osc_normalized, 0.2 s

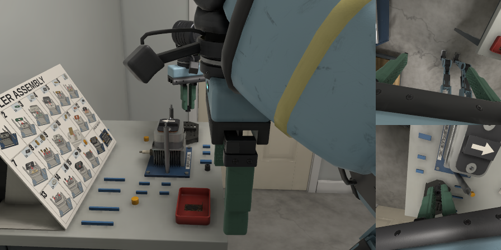R 459 -333 151, 0 0 -100, 92 40 0, 12. L 411 287 282, 0 0 -100, 0 -100 0, 110. Base. Camera 452 575 471, 1 -92 -39, -100 -1 0

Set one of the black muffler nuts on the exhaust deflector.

[0.094, 0.092, 0.128, -0.006, -0.011, 0.634, 1.00, 0.000, 0.000, 0.000, 0.000, 0.000, 0.000, -1.00, 0.000, 0.000, 0.000]
